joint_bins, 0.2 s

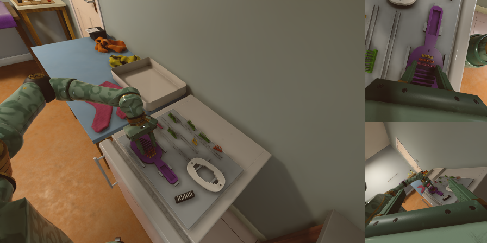R joints 21 56 20 128 -70 70 -29, 384 -195 335, 31 95 -5, 87 -30 -39, 110. L joints 77 73 -75 114 -106 82 -67, 431 310 34, 7 -42 -90, -99 -17 0, 46. Torso joints 276. Camera 300 -51 613, 42 53 -74, 84 -54 10

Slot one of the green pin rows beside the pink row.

128 128 128 128 128 128 128 255 129 129 129 129 129 130 127 107 128
